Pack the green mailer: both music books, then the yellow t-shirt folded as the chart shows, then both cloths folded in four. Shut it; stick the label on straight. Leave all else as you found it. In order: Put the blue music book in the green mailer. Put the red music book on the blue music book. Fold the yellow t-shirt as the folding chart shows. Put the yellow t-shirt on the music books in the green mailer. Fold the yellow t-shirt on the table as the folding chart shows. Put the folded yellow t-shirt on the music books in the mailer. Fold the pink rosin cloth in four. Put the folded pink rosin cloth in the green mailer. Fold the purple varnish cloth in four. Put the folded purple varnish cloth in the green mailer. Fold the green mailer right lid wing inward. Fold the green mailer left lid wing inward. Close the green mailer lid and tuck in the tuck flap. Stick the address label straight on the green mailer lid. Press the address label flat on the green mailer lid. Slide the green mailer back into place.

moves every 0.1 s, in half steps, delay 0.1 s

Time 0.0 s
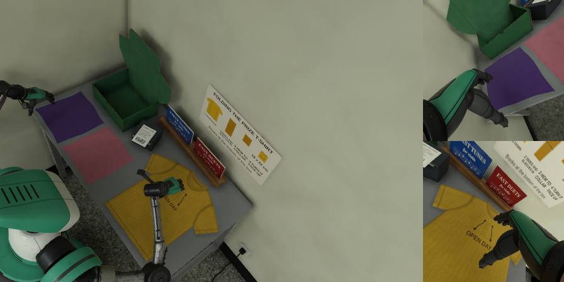C556 R518860408499600500569500572096t515488623i521606624m504606625r487607622l472604602e513851315 L362857502501600500430501428096t515512623i521394624m504394625r487393622l472396602e314854423

hold
E502490
E508465
E516432
E522404
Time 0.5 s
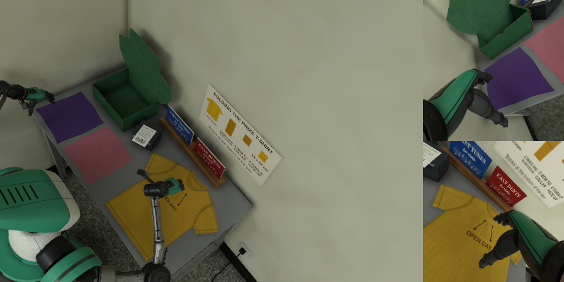C556 R518860408499600500569500572096t515488623i521606624m504606625r487607622l472604602e513851315 L362857502501600500430501428096t515512623i521394624m504394625r487393622l472396602e314854423

E525394
E522406
E515437
hold
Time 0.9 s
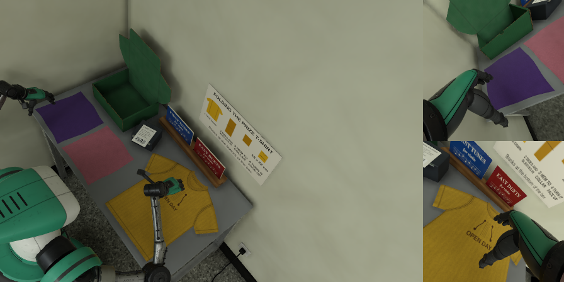C556 R518860408499600500569500572096t515488623i521606624m504606625r487607622l472604602e513851315 L362857502501600500430501428096t515512623i521394624m504394625r487393622l472396602e314854423

hold
hold
hold
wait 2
E501501
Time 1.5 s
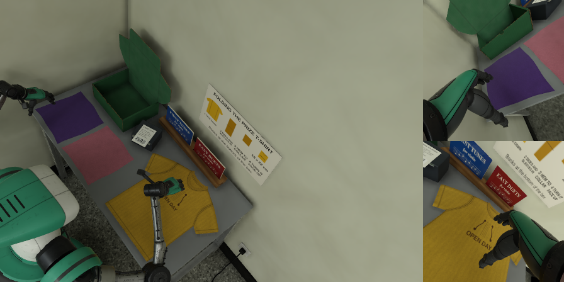C556 R518860408499600500569500572096t515488623i521606624m504606625r487607622l472604602e513851315 L362857502501600500430501428096t515512623i521394624m504394625r487393622l472396602e314854423

E516513
E544535
E579563
E608587
E624599
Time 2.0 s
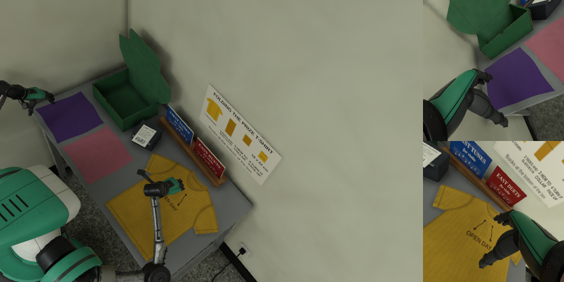C556 R518860408499600500569500572096t515488623i521606624m504606625r487607622l472604602e513851315 L362857502501600500430501428096t515512623i521394624m504394625r487393622l472396602e314854423

E621597
E600580
E565552
hold
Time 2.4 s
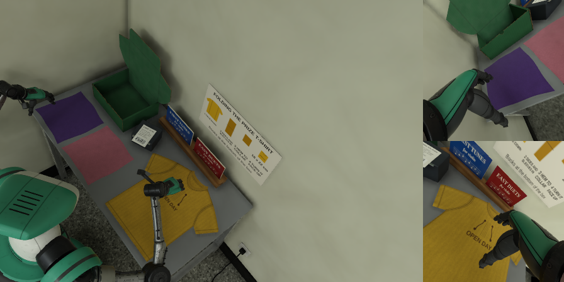C556 R518860408499600500569500572096t515488623i521606624m504606625r487607622l472604602e513851315 L362857502501600500430501428096t515512623i521394624m504394625r487393622l472396602e314854423

hold
hold
hold
hold
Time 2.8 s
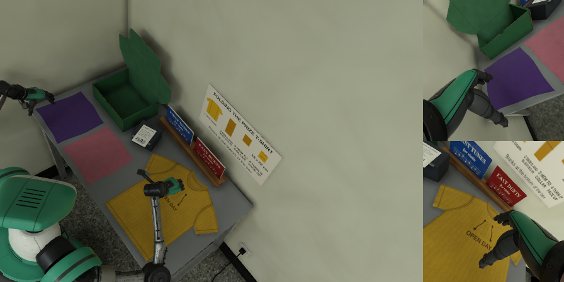C556 R518860408499600500569500572096t515488623i521606624m504606625r487607622l472604602e513851315 L362857502501600500430501428096t515512623i521394624m504394625r487393622l472396602e314854423

hold
R500498492 L514496496t500498501i500502501m500502500r500502500l500501501
R499496484 L528494491500498500500t500495501m500501500r500506500l500504502
R501494476 L542490487t500484504i500508503m500504501r500505500
R501494470500498500500 L552488484500498500500t500498501i500503501m500504500r500503500l500502501
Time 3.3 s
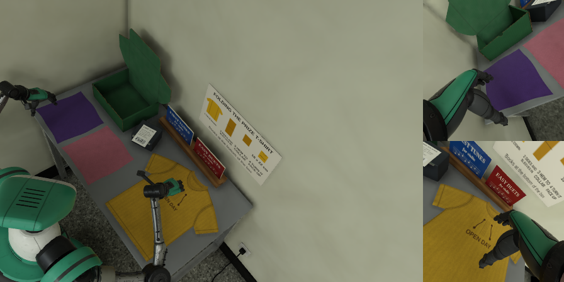C556 R518859405500600500569500572096t515488623i521606624m504606625r487607622l472604602e514851313 L367856500501600500431501428095t515506625i521397625m504396625r487398622l472399604e314853424

R501492464 L561488482500496500500t500498500i500504500m500505500r500503500
R501490460500498500500 L569486480i500500499r500505500l500502501
R501490456 L577484480500496498500i500500499m500505500r500505500l500504502
R501490454500498500500 L583484477500496498500i500500499m500505500r500505500l500505502
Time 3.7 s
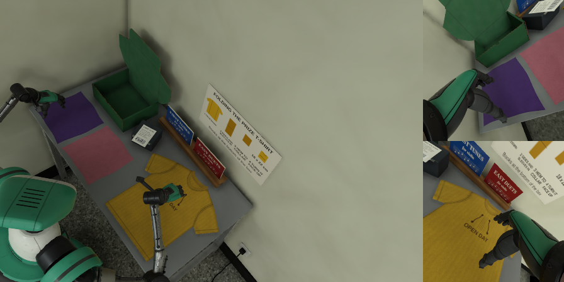C556 R518857396500600501568500573096t515488623i521606624m504606625r487607622l472604602e514850305 L384853496501600500433500426086t515504625i521405627m504402625r488403622l472402605e315849428

R500490450500496500500 L587482475500496500500i500503498m500505500r500504500l500505502
R500490448 L591480473502496500500t500497499i500494498m500505500r500505500l500505502
R502488446498498502500 L595480471502494498500t500505499i500490497m500505500r500504500
R502488446498498502500 L599480471500494498500t500506499m500505500r500505500l500505502
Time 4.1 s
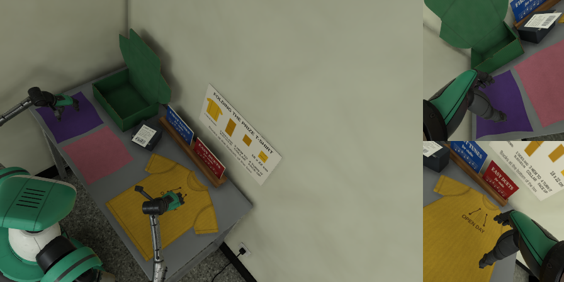C556 R519856386500600500567500574096t515488623i521606624m504606625r487607622l472604602e514849294 L400849491500600500435500424084t515503625i521401626m504408625r488408621l472407608e317836434

R502488444 L601480471500496498500m500505500r500504500
R502488444500498500500 L601480473500496498500t500492501i500505501m500501500r500499500l500499500e539366527
R502488444500496500500 L599478473500496498500t500480503i500512503m500502500r500498500
R502488444 L599480471500496498500t500496500i500506501m500504500r500505500l500506501
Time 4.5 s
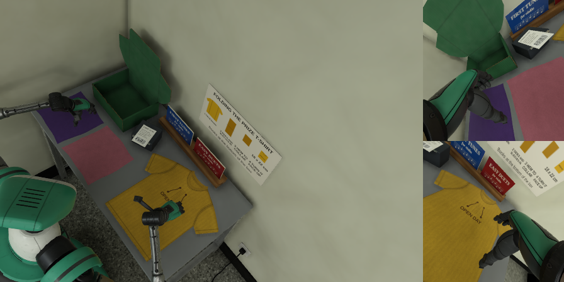C556 R519853375500600500565500576096t515488623i521606624m504606625r487607622l472604602e512844281 L421845485500600500438500422078t515500626i521402626m504411625r488410622l472408608e325808440

R502488446 L597480473500494498500t500497499i500507499m500505500r500505500l501507501
R500488448500498502500 L593482473t500499498i500506498m500505500r500507500l500506501
R501490456 L579482477500496498500t500493499i500508499m500505500r500505500l500504500
R501490462500498500500e464396427 L565484482t500491500i500510500m500505500r500505500l500504500
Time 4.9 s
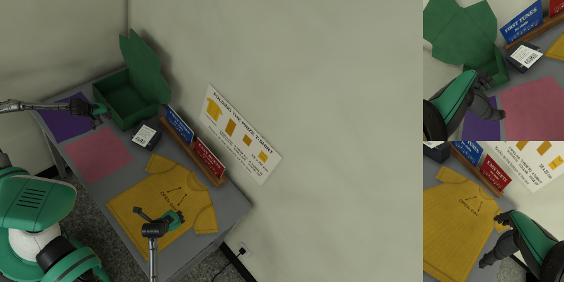C556 R519851364499600500564500576096t515488623i521606624m504606625r487607622l472604602e507834266 L439842479500600500441499419065t515494625i521412625m504417625r488417622l472416610e341790442

R499490468500498500500e448350428 L560486484502498498500t500489500i500512500m500505500r500505500
R499490468500498500500e432342438 L559488482502498498500t500495500i500502500m500502500l500503500
R501490466500498500500e435386458 L561486482500496498500t500493499i500503500m500504499r500505500l500504500
R503492468 L556488484t500499500i500503500m500503500r500503500l500502500
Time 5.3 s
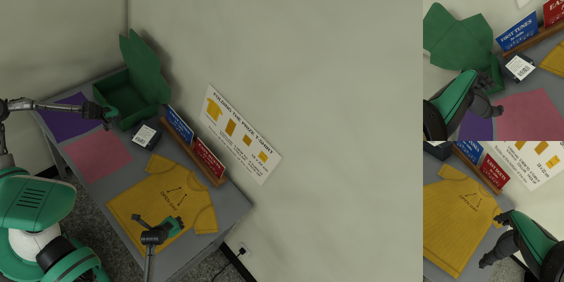C556 R519850358500600500563500578096t515488623i521606624m504606625r487607622l472604602e495806254 L452839476500600500443500418050t515485625i521419625m504422625r488422622l473421609e353784442

R503494472 L550490486500498498500t500496500i500509500m500505500r500505500l500504500
R501496478 L536494489t500496500i500505500m500504500r500505500l500504500e532496501
R499496484 L524494491i500505500m500505500e522502503
L510496498t500496500i500503500l500503500e510504504
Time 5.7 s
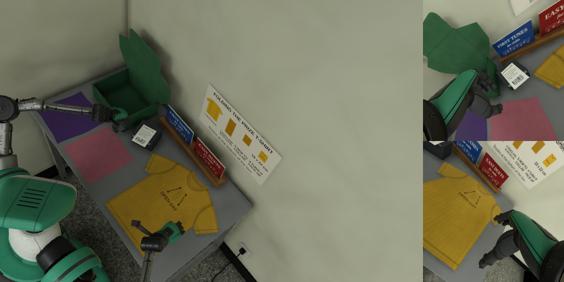C556 R519849353500600500563500578096t515488623i521606624m504606625r487607622l472604602e488801250 L460838474501600500443500418038t515480624i521427625m504428625r488428622l473425609e361782442

R500498498 Lm500501500
L500500500t500501500i500501500m500501500l500499500
Lt500498500i500501500l500501500
Lt500499500l500500499
Lt500496500i500502500l500501500 B504502497
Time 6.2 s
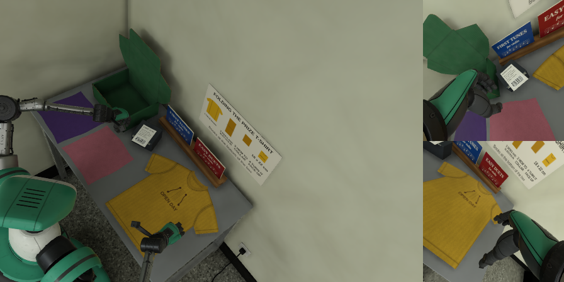C556 R519849353499600500563500578096t515488623i521606624m504606625r487607622l472604602e488801250 L461838473501600500443501418034t515478624i521430625m504430625r488429622l473426609e361782442

Lt500499500i501500500 B511504492
B518506487
Li500499500 B523508483
B528510479
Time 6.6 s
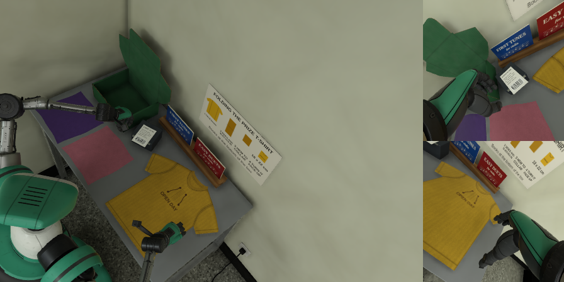C556 R522848354500600500565500576096t515488623i521606624m504606625r487607622l472604602e488801253 L466837476501600500441501419032t515477624i521430625m504430625r488429622l473427609e368782449

B533512475
B537513473
B540514471
B541514470
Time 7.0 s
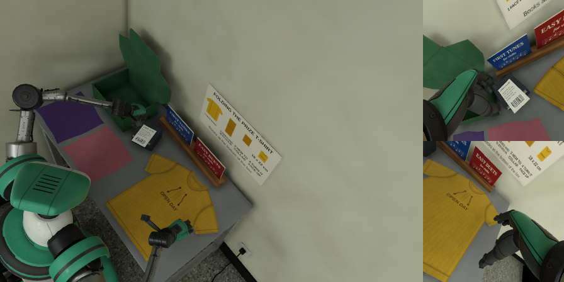C556 R530848358500600500570500571096t515488623i521606624m504606625r487607622l472604602e489801260 L483837484501600500435501424032t515477624i521430625m504430625r488429622l473427609e384782465

B541514469
B540514470
B538513472
B534512475
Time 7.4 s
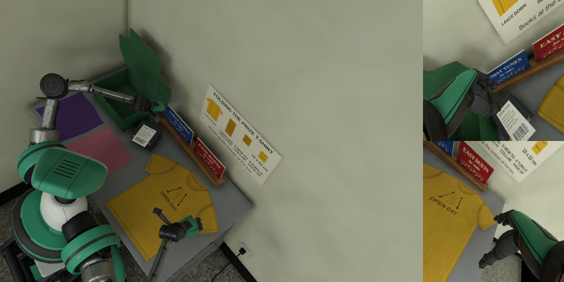C556 R541849363499600500577500564096t515488623i521606624m504606625r487607622l472604602e490801267 L507838493501600500428501430032t515477624i521430625m504430625r488429622l473427609e403782481

B529511478
B524509482
B518507486
B512504491
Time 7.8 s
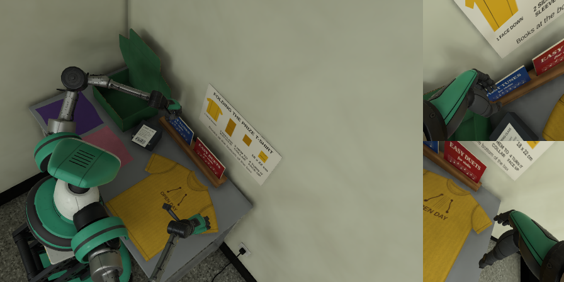C556 R547849365499600500580501560096t515488623i521606624m504606625r487607622l472604602e491801272 L520838496501600500425500434032t515477624i521430625m504430625r488429622l473427609e416782490

hold
hold
hold
hold
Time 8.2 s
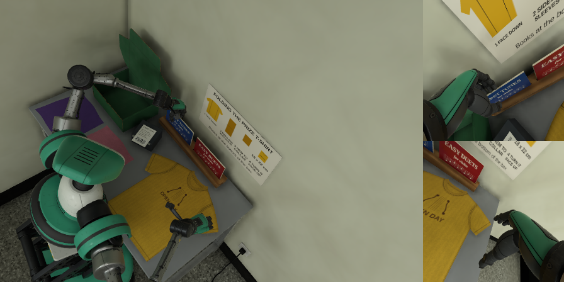C556 R548848364500600500581500559096t515488623i521606624m504606625r487607622l472604602e492801273 L522837496501600500424501435032t515477624i521430625m504430625r488429622l473427609e418782491

hold
hold
hold
hold
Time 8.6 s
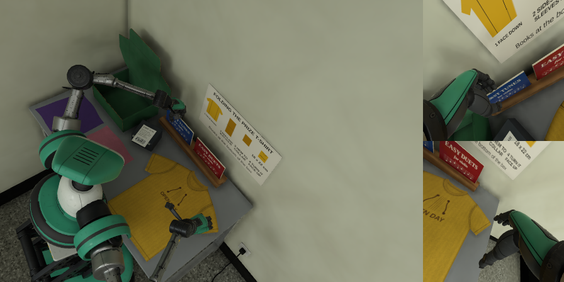C556 R548849365499600500581500559096t515488623i521606624m504606625r487607622l472604602e492801273 L522838497501600500424500435032t515477624i521430625m504430625r488429622l473427609e418782491

E498498
E490482
E475455
E462429
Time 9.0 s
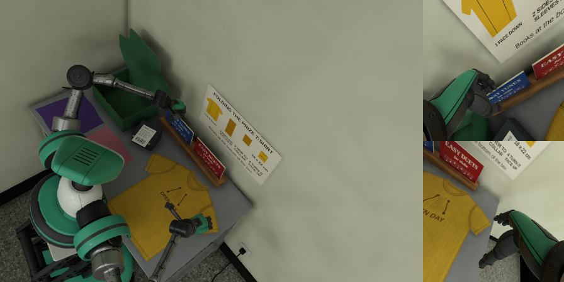C556 R548849365500600500581500559096t515488623i521606624m504606625r487607622l472604602e492801273 L522838496501600500424501435032t515477624i521430625m504430625r488429622l473427609e418782491

E456419
E464433
hold
hold
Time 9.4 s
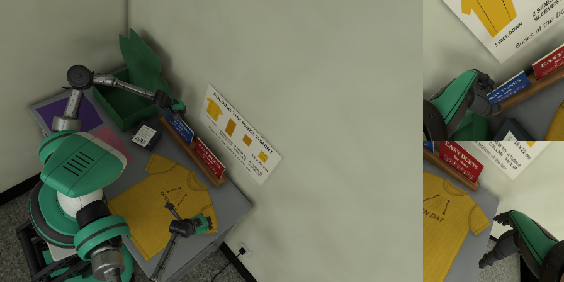C556 R548849365500600500581500559096t515488623i521606624m504606625r487607622l472604602e492801273 L522838496501600500424501435032t515477624i521430625m504430625r488429622l473427609e418782491

hold
hold
hold
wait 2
L511508512
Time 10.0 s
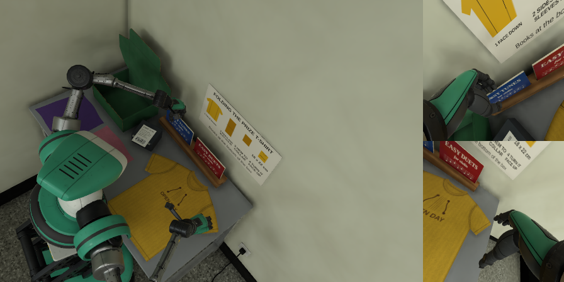C556 R548849365500600500581500559096t515488623i521606624m504606625r487607622l472604602e492801273 L522838496501600500424501435032t515477624i521430625m504430625r488429622l473427609e418782491

L522516524e523518508
L530526534501500502500e530530514
L531530538
L522532529
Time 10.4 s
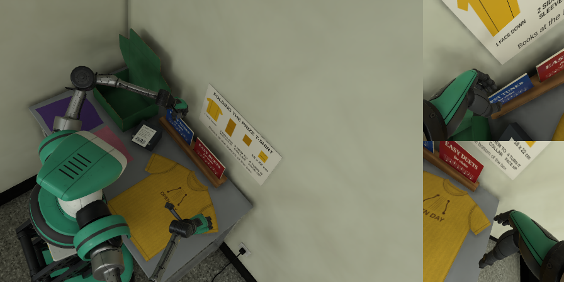C556 R548849365500600500581500559096t515488623i521606624m504606625r487607622l472604602e492801273 L526842502500600500424500435032t515477624i521430625m504430625r488429622l473427609e423787493

L512532514
L503534505
L500538500e506520511
L500540500500498500500e503528514
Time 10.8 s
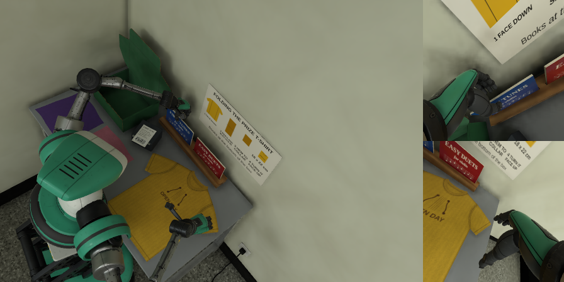C556 R548848365500600500581500559096t515488623i521606624m504606625r487607622l472604602e492801273 L529848505500600500424500435032t515477624i521430625m504430625r488429622l473427609e425790494

L500538500e502526512
L500530500
L500520500
hold
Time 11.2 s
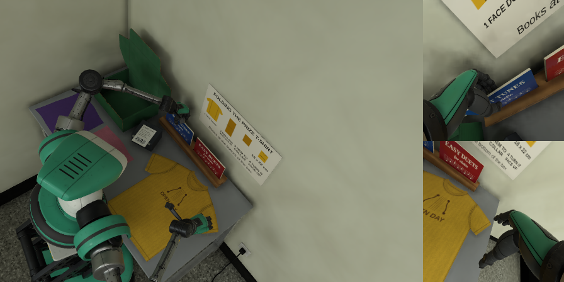C556 R548849365499600500581500559096t515488623i521606624m504606625r487607622l472604602e492801273 L529856505500600500425500434032t515477624i521430625m504430625r488429622l473427609e426793496

hold
L500500500
hold
Lt500497500i500503500m500503500r500503500l500502500
Lt500495500i500505500m500505500r500505500l500504500
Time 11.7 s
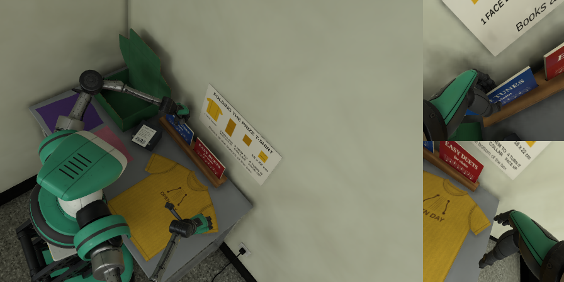C556 R548849365500600500581500559096t515488623i521606624m504606625r487607622l472604602e492801273 L529857505500600500425500434032t515477624i521430625m504430625r488429622l473427609e426794496

Li500505500r500505500l500504500
Lt499495500i500505500m500505500r500505500l500505500
Lt500499500i500501500m500501500r500504500l500505500
Lt500492498i500504499m500502499
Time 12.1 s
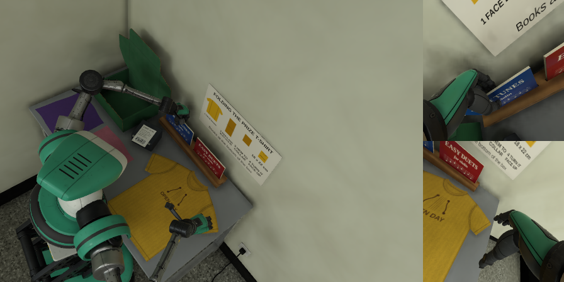C556 R548849365499600500581500559096t515488623i521606624m504606625r487607622l472604602e492801273 L529857505500600500425500434020t515471624i521436625m504436625r488435622l473432609e426794496

Lt500499500i500501500m500501500
Lt500493498i500504499m500502499
Lt500502501i500500501m500501501
Lt500497500i500502500m500501500
Lt500502501i500500501r500502500l500503500
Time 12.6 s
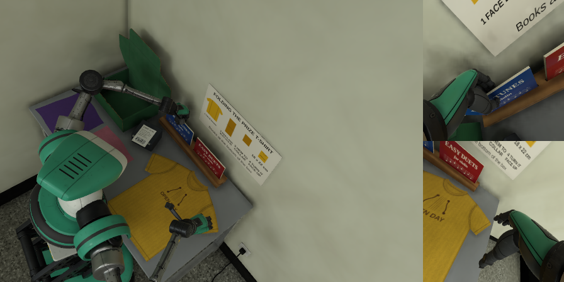C556 R548849365499600500581500559096t515488623i521606624m504606625r487607622l472604602e492801273 L529857505500600500425500434014t515467624i521438625m504438625r488437622l473435609e426794496

Lt500497500i500505500m500505500r500505500l500506500
Lt500497500i500505500
Lt500496500i500506499m500504500r500505500l500506500
Lt500497500i500506500m500505500r500505500l500506500
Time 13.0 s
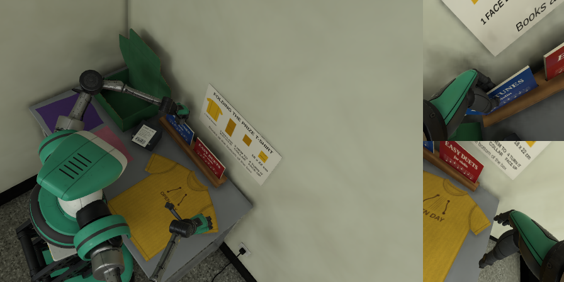C556 R548849365499600500581500559096t515488623i521606624m504606625r487607622l472604602e492801273 L529857505500600500425500434006t515464624i521444625m504443625r488443622l473442610e426794496

Lt500497500i500505500m500505500r500505500l500506500
Lt500501500i500499500m500505500r500505500
Lt500498500i500503499m500500499r500506500l500503500
Lt501489497i500506498m500501499r500502499l500503500
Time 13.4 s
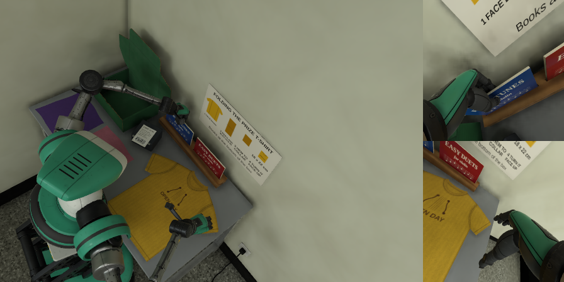C556 R548849365500600500581500559096t515488623i521606624m504606625r487607622l472604602e492801273 L529857505500600500425500434005t515466625i521446626m504446625r488447622l472447610e426793496

Lt502481493i499511496m500503497r500503498
Lt502477491i499512495m500505498r501505498l501502499
Lr501504498l501503499
Li499512495
hold
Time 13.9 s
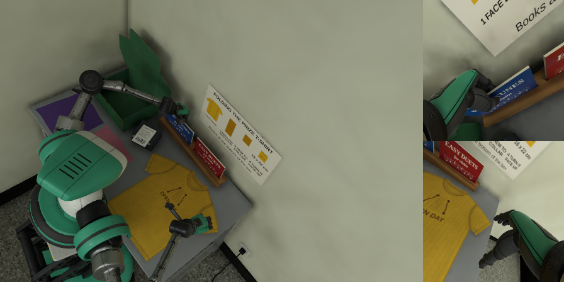C556 R548849365500600500581500559096t515488623i521606624m504606625r487607622l472604602e492801273 L529857505500600500424500435001t515464625i521448625m504447624r487448622l472449610e426794496

hold
Lr500503499
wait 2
L500494500
L500488500
L500480500
L500474500
L500470500
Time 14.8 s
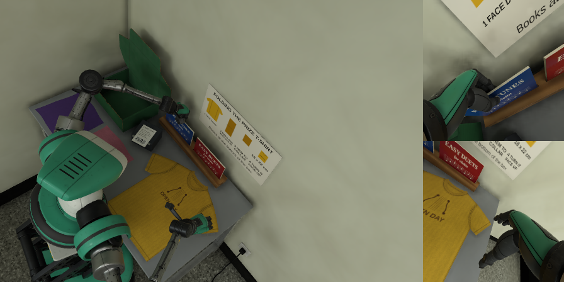C556 R548849365499600500581500559096t515488623i521606624m504606625r487607622l472604602e492801273 L529855505500600500424500435001t515464625i521448625m504447624r487448622l472449610e426793496

L501470502
L501472502
L502474499
L503478494
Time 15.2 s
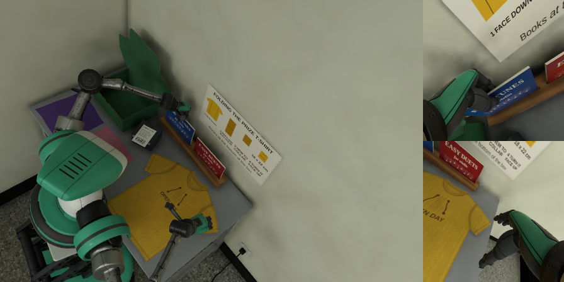C556 R548849365500600500581500559096t515488623i521606624m504606625r487607622l472604602e492801273 L529849505500600500424500435001t515463624i521448625m504447624r487448622l472449610e426791495

L507482487
L509486479
L508484473
L497476472
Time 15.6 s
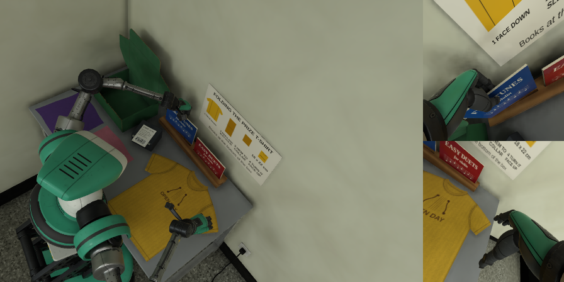C556 R548849365499600500581500559096t515488623i521606624m504606625r487607622l472604602e492801273 L531846502500600500425500434001t516463624i521447626m504448624r487449622l472450609e427789493

L481466474
L464454471
L454444468
L450440466t501479491i499514494r500501500
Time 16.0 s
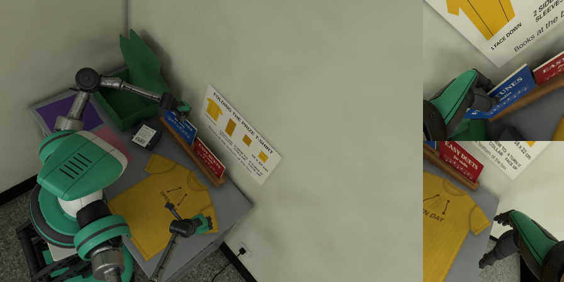C556 R548849365499600500581500559096t515488623i521606624m504606625r487607622l472604602e492801273 L526838496500600500425501434001t516463624i521447626m504448624r487449621l473450609e421786493

L452446469
L456458481
L457470496497500504500
L449478518496500505500
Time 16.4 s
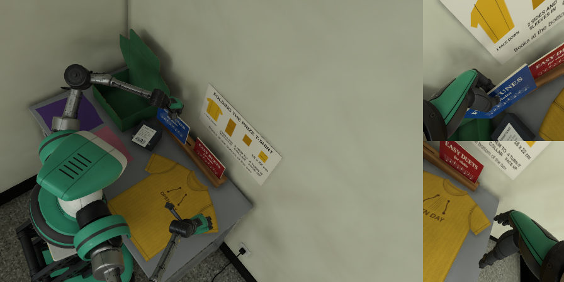C556 R548849365499600500581500559096t515488623i521606624m504606625r487607622l472604602e492801273 L516828491500600500425501434001t516463624i521447626m504448624r487449622l473450609e413784493

L437480538494500506500e444528519
L424484557493500508500
L419486568493500508500
L419490573492500511500
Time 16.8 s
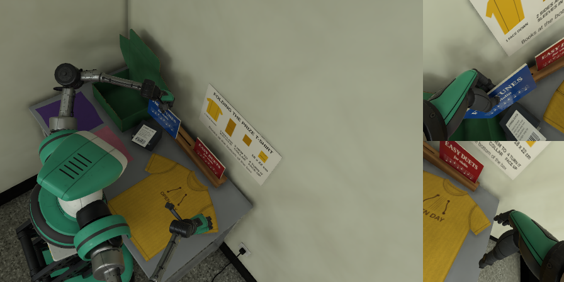C556 R548849365499600500581500559096t515488623i521606624m504606625r487607622l472604602e492801273 L503825500496600496425495434001t516463624i521447626m504448624r487449622l473450609e400790496

L421492574492500511500
L429494567492500511500
L437498561493500508500
L441500559494500510500t500479492r501502499
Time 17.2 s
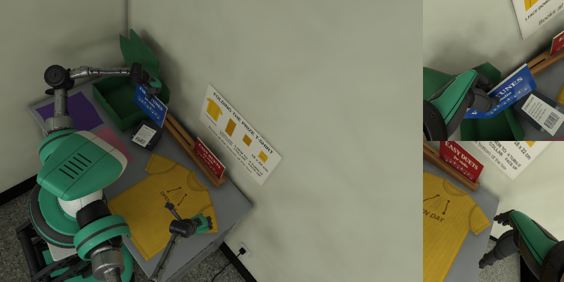C556 R548849365499600500581500559096t515488623i521606624m504606625r487607622l472604602e492801273 L485824515489599490425485435001t516463624i521447626m504448624r487449622l473450609e391797498

L442502561492500511500
L443504560492500511500
L443506560492500511500
L445506559492500511500
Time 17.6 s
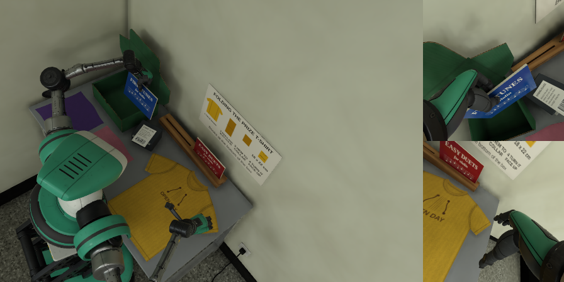C556 R548849365499600500581500559096t515488623i521606624m504606625r487607622l472604602e492801273 L475825526483597485426478436001t516463624i521447626m504448624r488449622l473450609e387801498

L447506558492500511500e497514504
L451506553492500511500
L454508550493498508500
L459506542495500507500
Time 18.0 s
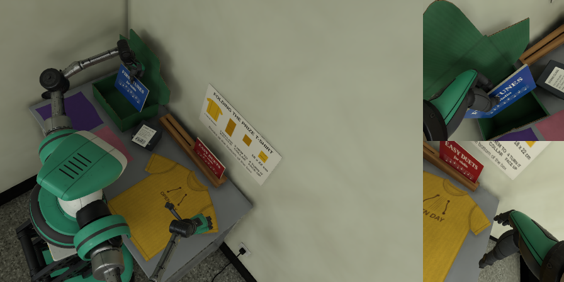C556 R548849365500600500581500559096t515488623i521606624m504606625r487607622l472604602e492801273 L464826538476595479428468438001t516463624i521447626m504448624r488449622l473450609e387804499

L465504537495500507500
L474502528497500506500
L482502521497500504500
L490500510499500503500i498515494r500501500
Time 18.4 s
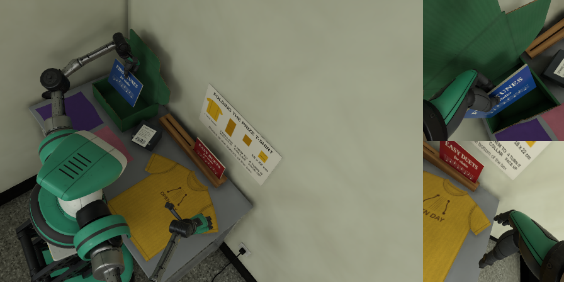C556 R548849365500600500581500559096t515488623i521606624m504606625r487607622l472604602e492801273 L457827545473593476430463439001t516463624i521447626m504448624r488449622l473450609e388803499

hold
hold
hold
hold
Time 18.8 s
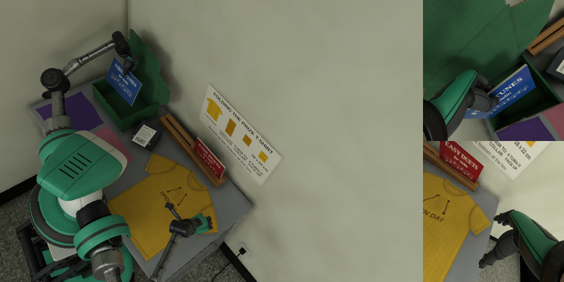C556 R548849365500600500581500559096t515488623i521606624m504606625r487607622l472604602e492801273 L456827545472593475430463439001t515463624i520447626m504448624r488449622l473450609e388803499

L499514498495502503500
L496532497489504506500
L494552497483506511500
L491560496480506513500
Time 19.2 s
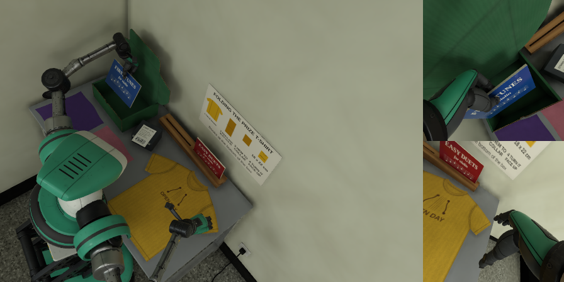C556 R548849365500600500581500559096t515488623i521606624m504606625r487607622l472604602e492801273 L455833545467590470430456444001t515463624i520447626m504448624r488449622l473450609e389804500

L491566496479506511500
L493566495481506510500
L494560497487502509500
L497554499491500509500
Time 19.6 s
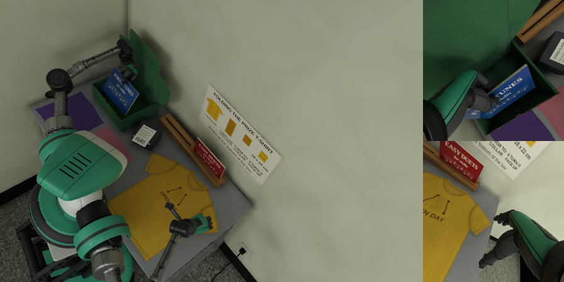C556 R548849365500600500581500559096t515488623i521606624m504606625r487607622l472604602e492801273 L454847544459582460433443453001t515463624i520447626m504448624r488449622l473451609e392806501

L499550498492500506500
L499550498494500506500
L499548498496500505500
L500542500496500505500
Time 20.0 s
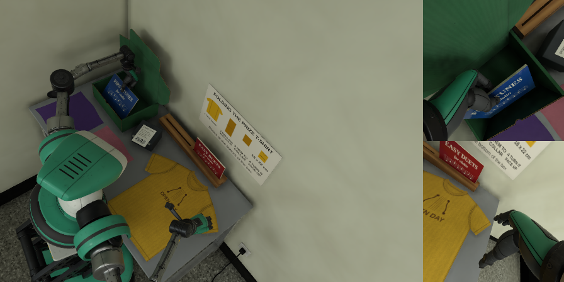C556 R548849365500600500581500559096t515488623i521606624m504606625r487607622l472604602e492801273 L454857543456578456435438456001t515463624i520447626m504448624r488449622l473451609e394807502

L500532500497500504500
L500524500499500503500
L499512498
Lt500480492i500516493l499500500
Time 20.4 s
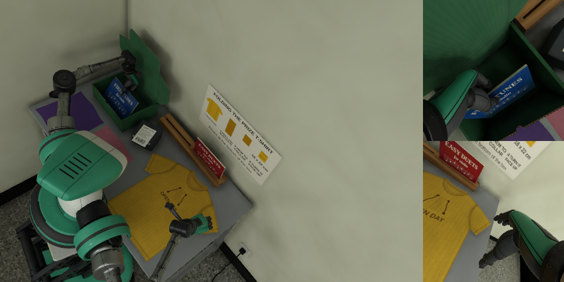C556 R548849365500600500581500559096t515488623i521606624m504606625r487607622l472604602e492801273 L453863543454576455437436457001t515463624i520447626m504448624r488449622l473451609e396808502

hold
hold
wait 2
L500502500
L500504500
